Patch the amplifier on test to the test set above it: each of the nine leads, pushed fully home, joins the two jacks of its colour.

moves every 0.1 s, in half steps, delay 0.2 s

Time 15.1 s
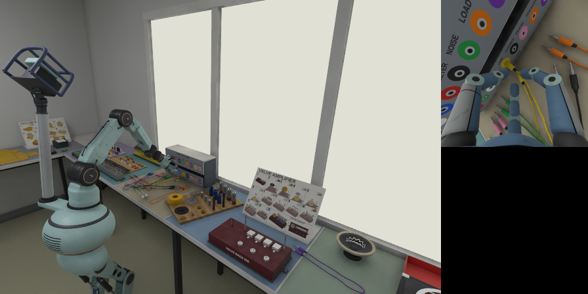C518 R414682673562572531447568449024t500480647i518510646m483510647e351569605

R439526439510560516500
R456542456508556514500
R476544476504542510500
R490534492502526504500
R498520498500514502500
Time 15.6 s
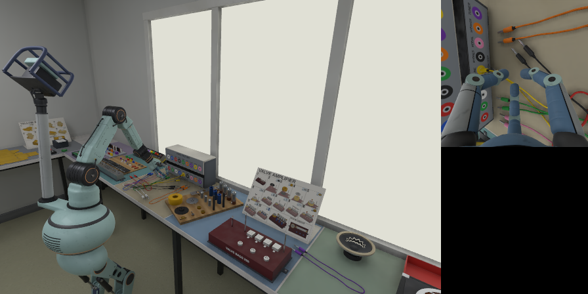C518 R400689658562578507423562489024t500480647i518510646m483510647e345569607

R500510500500506502500
hold
hold
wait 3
R508508500
R518520502
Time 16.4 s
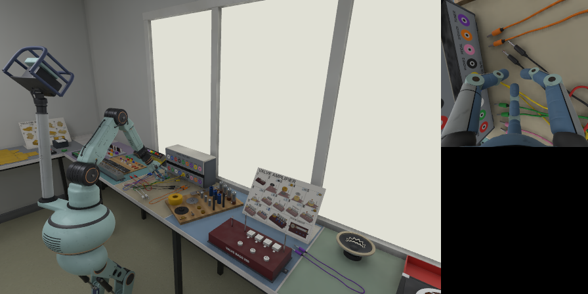C518 R400692658561579504421561495024t500480647i518510646m483510647e345571609

R532532504
R540542504
R538544504
R528540502
R516532500
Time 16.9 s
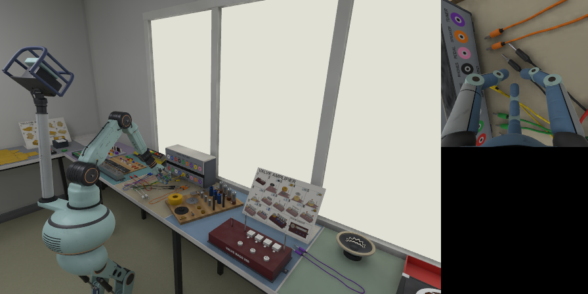C518 R409701659561579504421561495024t500480647i518510646m483510647e351578614

R508526500
R502522502
R500520500
R500514500500498500500
R502514500
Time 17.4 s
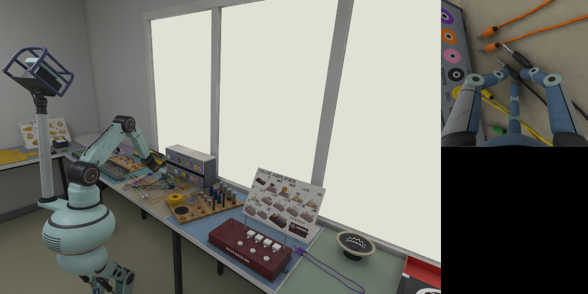C518 R410707659562579504421562495022t500480647i517508645m483507646e354583617

Rm499504501
R502510500500500500500i500505502m498506502
Ri501506503m498507503
Ri501507503m497508503
Rt500497500i498504502m500506502
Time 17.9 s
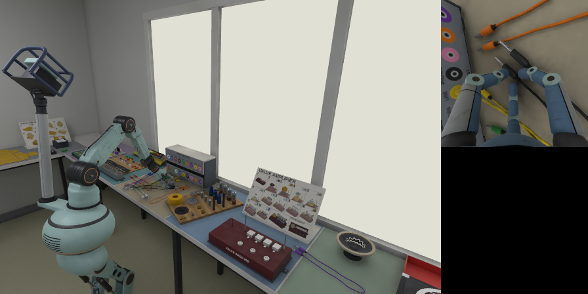C518 R410707659562579504422562495020t500480647i516506645m484506645e354584617

Rt500495500i479491490m522491488
Ri476491485m524491485
Ri481492487m519491487
Ri483497488m516496489
Ri484499491m516499491
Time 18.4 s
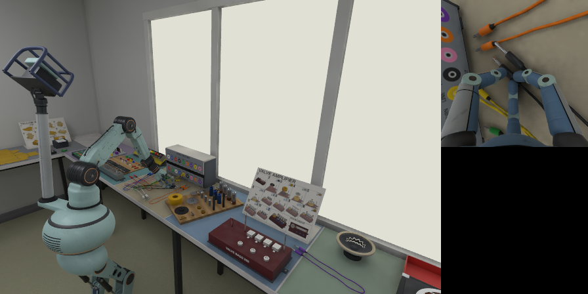C518 R411709659561579504421562494012t500475647i509499641m492500641e354584617

Rt500501500i484500491
Rt500502499
Rt500503499
Rt500503499m515499491
hold
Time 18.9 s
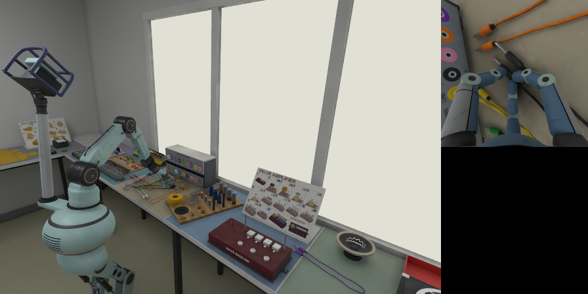C518 R411709659562579504421562494011t500476646i508499641m492500641e354584617

hold
hold
hold
hold
hold
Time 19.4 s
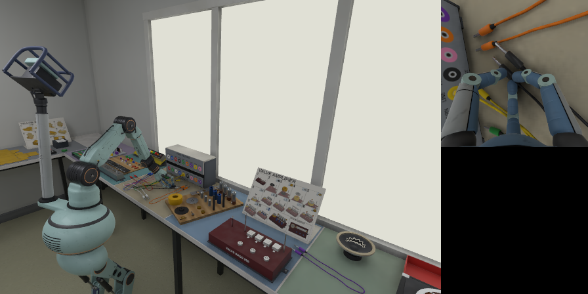C518 R411709659562579504422562494011t500477646i508500641m492500641e354584617

Ri503507504m496507504
Rt500509497i496503500m504502500
Rt500515493i488497494m512497494
Rt500515494i485495492m515494492
Rt500507498i490497496m510497496
Rt500500501i495501499m503501500
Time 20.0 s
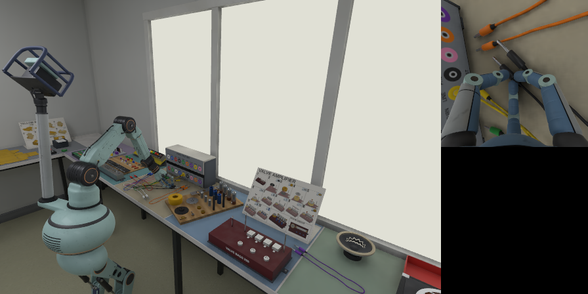C518 R411708659562579504422562494004t500486642i508501642m492502642e354584617

Rt500496502i498503500m501503501
R502504500t500497502
Rt500497502i499503501m500503501
R502502500t500498502i499503502m500503502
R504500504500502500500t500498501i500503502m499503502
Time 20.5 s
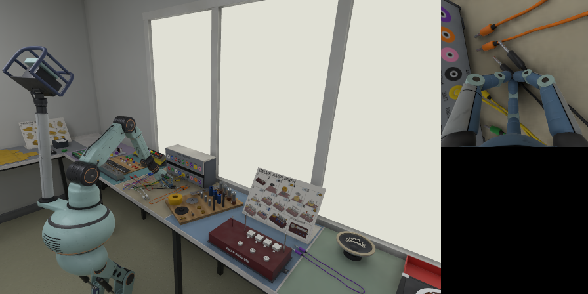C518 R410708659562579504422562494006t500484644i509502643m492502643e354584617

R508500506500504500500m499503502
R508504506
R506508504500502500500t500499501i500502501
R502510502
R502512502m499502501
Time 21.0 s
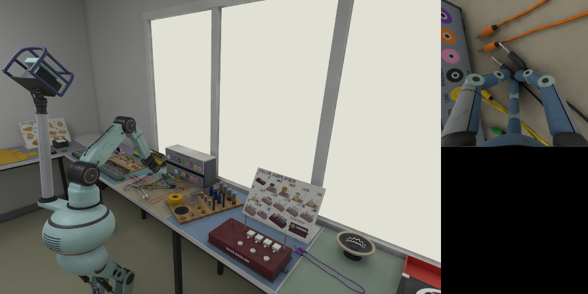C518 R411708660562579503422562496009t500482645i510504645m491504645e354585617

hold
hold
hold
Rt500490500i481494486m519492485
Rt500485499i480494486m520492485
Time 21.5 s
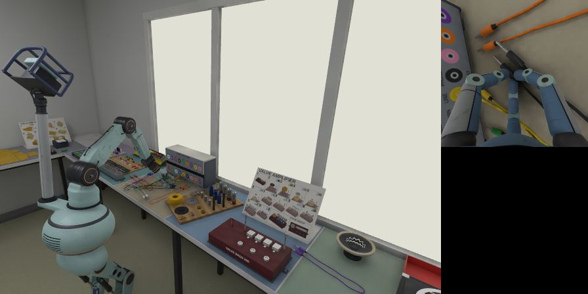C518 R411708660562578503422562496010t500481646i510502645m491502644e354585618

Rt500482498
Rt500493499i482498490m517498489
Rt500505501i483500491m516499491
Rt500510502
hold
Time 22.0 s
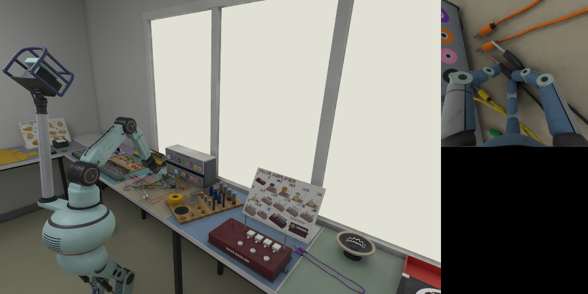C518 R412709660562579503421562496018t500466645i509498642m493498641e354586618

hold
hold
hold
R502498500
R502490500500498500500
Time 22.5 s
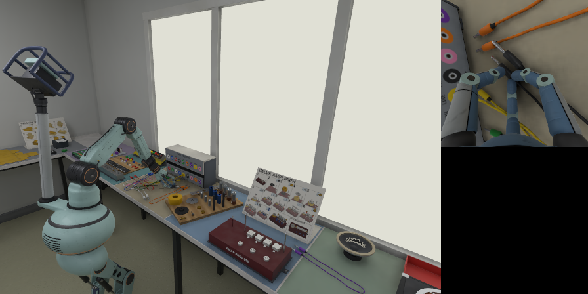C518 R412709660562579503422562496013t500473647i509498642m493498641e354586618

R500476500498490498500
R502460500496478496500
R512444504494464492500
R526434508492450488500
R544448512490442484500
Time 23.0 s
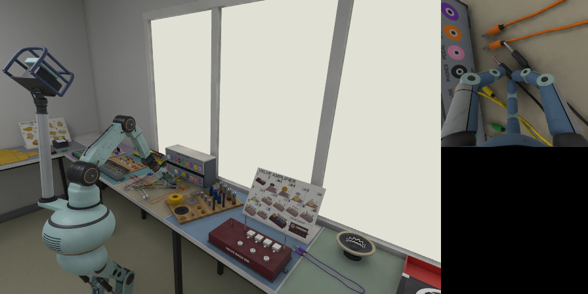C518 R413701661563577511425564482013t500474647i509498642m493498641e353579613

R552474518486440484500
R548502520482442486500
R536522518482448490500
R520526512486462494500
R508518506490478496500
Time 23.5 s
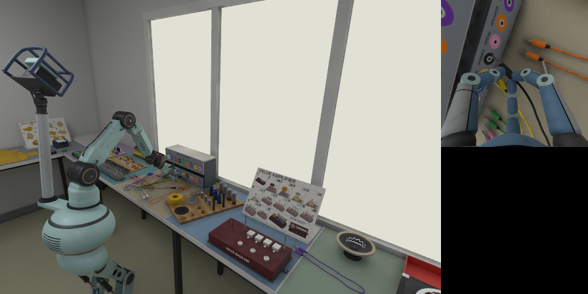C518 R424696666560572534455566440013t500474647i509498642m493498641e360577608

R502508502496488498500
hold
R502502500
R502500500500500500500
R500500500
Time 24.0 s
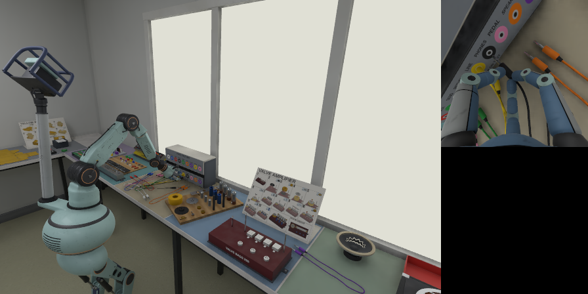C518 R425698667558573537463564432012t500474647i509498642m493498641e363578608

hold
hold
hold
hold
R502500504496498498500
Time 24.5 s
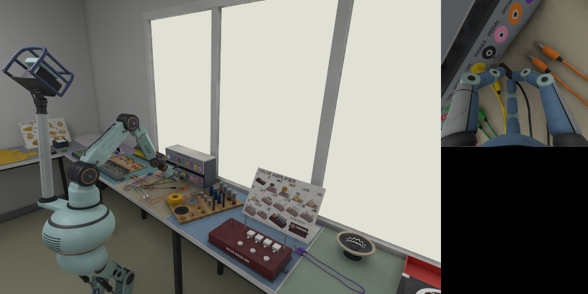C518 R425698667558573537463564432012t500474647i509498642m493498641e363578608

R506502508492498498500
R510502512492498498500
R512502516492498498500
R510500516
R508500512
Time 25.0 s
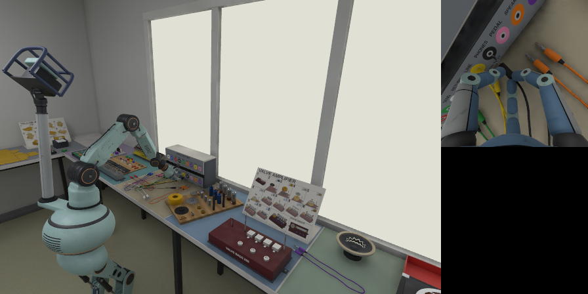C518 R427699669558574534465560428012t500474647i509498642m493498641e363580609

R508500510500498500500
R506500506
hold
hold
hold
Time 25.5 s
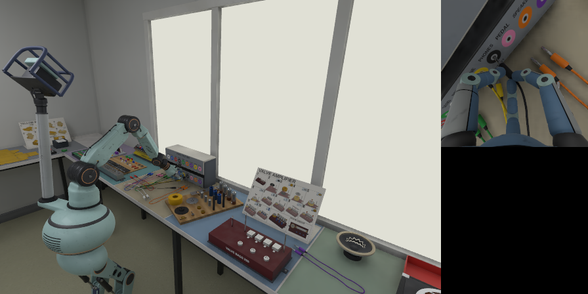C518 R429699671558574534466560427012t500474647i509499642m493498641e363581610

R508498508
R514496516
R516496520
R520496522
R520498522
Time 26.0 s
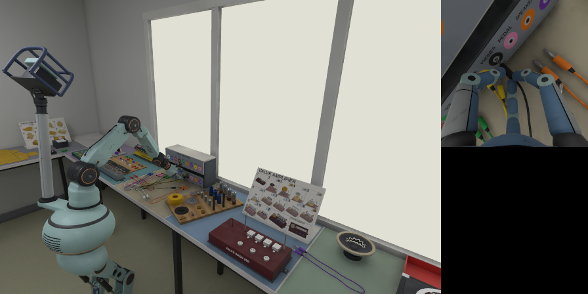C518 R431698674558574534466559427012t500474647i509501642m492500642e364582610

R522496524
R524496526t500501499
R528496530
R520498520
R514498514
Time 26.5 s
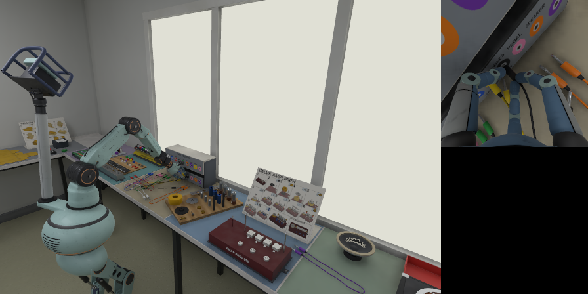C518 R434697677557575533466559427015t500475646i508507643m491506643e365585611

R504506500
R494512488
R492510488
R494506492
hold
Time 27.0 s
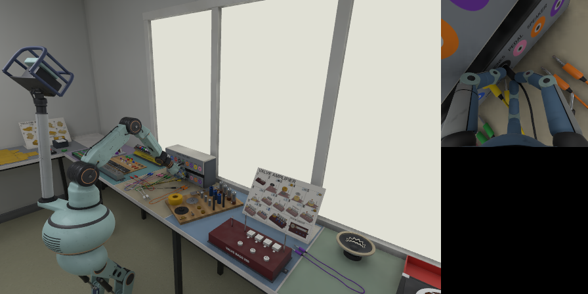C518 R433698676558574534466560427012t500475646i509500642m492500642e365584611

hold
Rm516499491
hold
Rt500504501i505509505m494509506
hold
Rt500505500
R500498498i507507502m493508502
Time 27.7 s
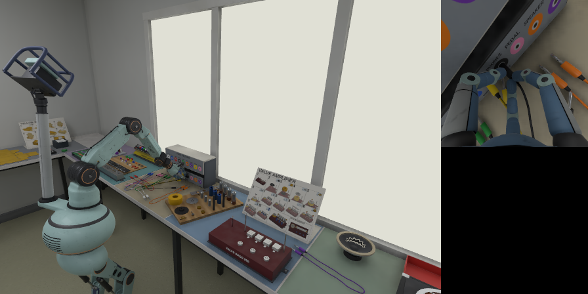C518 R433698676558574534466560427013t500476647i510501644m491500643e365584611

R498494496t500504499i505504500m495504500
R492482492
R488466488i501501500
R488448482500500504500
R490442476502500512500t500499500
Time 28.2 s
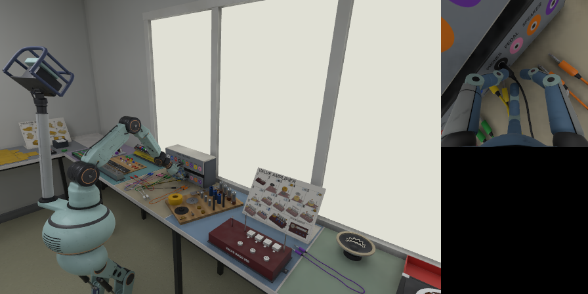C518 R431696674558574534466560427023t500481646i517510646m483510647e363580609

R496446460504502518500
R497460442504502522500
R499478424508502524500
R499492414510504524500
R497502430508504518500
